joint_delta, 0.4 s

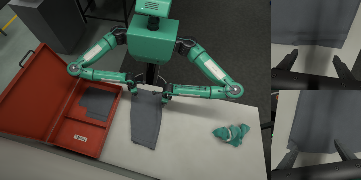R joints 86 32 -109 133 -111 66 -9, 356 -49 892, 0 21 -98, 92 39 9, 91. L joints 84 50 -106 136 72 -79 -3, 376 185 892, 0 -1 -100, -100 1 0, 89. Torso joints 654. Base. Camera 834 111 1944, -43 -15 -89, -25 97 -4

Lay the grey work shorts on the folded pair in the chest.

R526430530372595566573503 L533472535425569485442499 T502 B500500500
